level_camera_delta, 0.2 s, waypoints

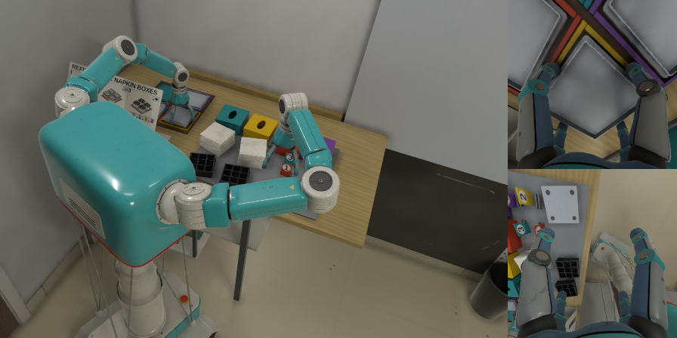R 181 921 990, 0 100 0, -84 0 -54, 126, tips 0 -73 123, 73 0 123, 0 72 123, -73 0 123. L -223 1173 1507, -1 100 0, 41 0 91, 122, tips 0 67 124, 67 0 124, 0 -69 124, -66 0 124. Base. Camera 2023, 7 70 71, 100 -9 0

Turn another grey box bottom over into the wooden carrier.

R526540521500515500500i500500500m500499500r500500500 L500483500500501500504t500504500i504500500m500498500r496500500 B500500500
